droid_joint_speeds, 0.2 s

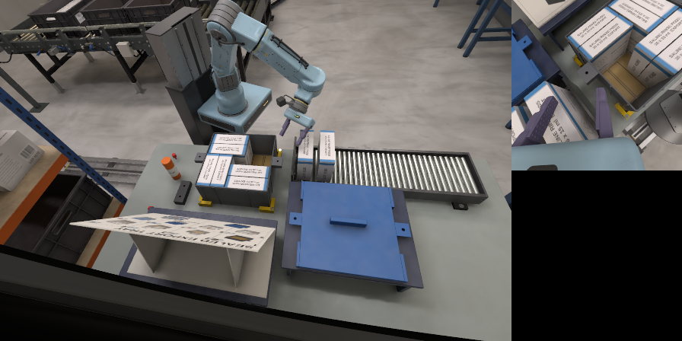R joints 44 34 46 110 -107 103 -75, 487 -235 198, -16 -78 -61, -98 19 2, 61. Torso joints 445. Base. Camera 773 -769 813, -38 46 -80, 85 51 -12

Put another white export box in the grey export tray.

[-0.13, 0.10, 0.11, -0.09, -0.23, -0.30, -0.18, 0.15, 0.009, 0.000, 0.000, 0.00]
